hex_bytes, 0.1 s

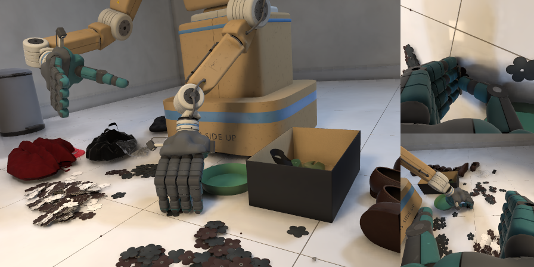R -300 71 862, 74 43 -52, -60 4 -80, 156, tips 0 -96 181, 43 93 184, 14 93 184, -14 93 184, -43 93 184. L -76 364 732, -12 90 -43, 23 45 87, 1, tips 0 -6 168, 43 -33 184, 14 -33 184, -14 -33 184, -43 -33 184. Camera 375, -3 25 97, 99 11 0

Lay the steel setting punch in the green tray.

800800800800800800000800800800800800800800800800800800800800800800800800800800800800FEB8007EA801800816801800816801800816801800816801
